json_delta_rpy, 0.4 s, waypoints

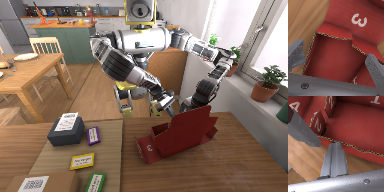R 356 57 68, 62 31 -72, 46 -89 1, 0. L 418 101 79, -9 -7 -99, 99 14 -10, 109. Base. Camera 738 -285 564, -74 32 -59, 39 92 1

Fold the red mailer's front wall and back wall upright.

{"right": {"position": {"x": 7.5, "y": -0.8, "z": -14.7}, "rotation": {"roll": -0.6, "pitch": 1.8, "yaw": -0.1}}, "left": {"position": {"x": -1.5, "y": 2.0, "z": -13.7}, "rotation": {"roll": -0.2, "pitch": 3.2, "yaw": -0.1}, "grip": 1.00}, "base": {"forward": 0.1, "left": 0.0, "turn_left": 0.0}}
